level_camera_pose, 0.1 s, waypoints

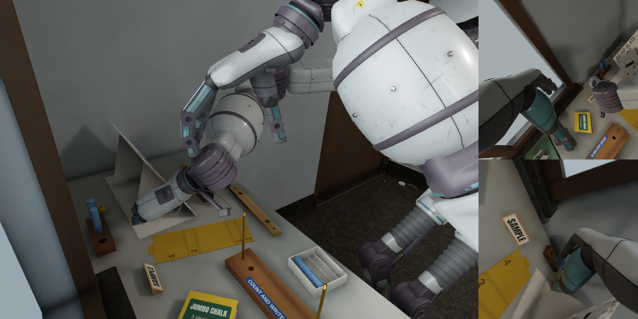R -221 495 620, -36 73 58, -84 1 -54, 28, tips 21 24 153, 22 91 155, 9 54 93. L 1 190 437, 0 100 0, 97 0 23, 119, tips 22 14 152, 30 -130 154, 6 -130 154. Base. Camera 1400, 1 46 89, 100 -2 0
R445624405464573558416501446028t500500500i500500500m500500500 L500547359500600500597500523119t500500500i500500500m500500500 B500500500

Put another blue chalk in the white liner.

R410624410430542558436500423028t500501500
